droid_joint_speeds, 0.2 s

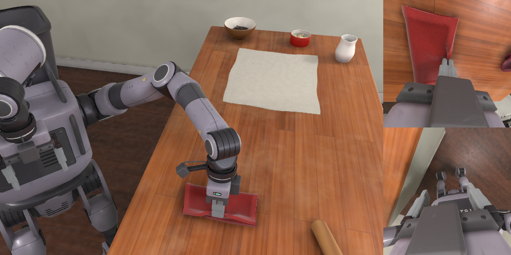R joints 143 3 -101 74 -37 98 -110, 341 16 1226, 0 0 -100, 0 -100 0, 94. L joints -51 147 42 57 -47 84 -125, 562 355 1092, 8 -8 -99, 71 -69 11, 2. Torso joints 360. Camera 952 53 1790, -65 39 -65, 52 85 -2

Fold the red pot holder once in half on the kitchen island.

[0.00, 0.00, 0.00, 0.00, 0.00, 0.00, 0.00, 0.00, 0.00, 0.00, 0.00, 0.00, 0.00, 0.00, 0.00, 0.72, 0.000]
